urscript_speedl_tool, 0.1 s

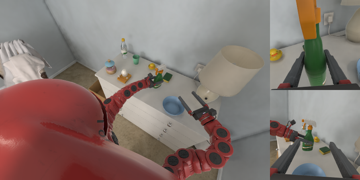R 304 543 347, -35 5 94, 94 -6 35, 80. L 194 661 581, 78 32 54, 57 0 -82, 50. Camera 1616, 0 81 58, 100 0 0

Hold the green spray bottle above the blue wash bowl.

speedl(in_tool([0.000, 0.001, 0.000, 0.00, 0.00, 0.00]), a=5) # right
rq_move(0) # right
speedl(in_tool([0.033, 0.010, -0.007, 0.00, 0.00, 0.00]), a=5) # left
rq_move(128) # left
